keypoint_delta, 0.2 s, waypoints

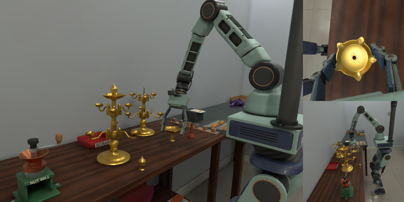R 114 328 1028, -21 88 -42, -90 0 44, 87. Base. Camera 413, 1 18 98, 100 -3 0

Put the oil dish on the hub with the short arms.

R498449514474500501503500513
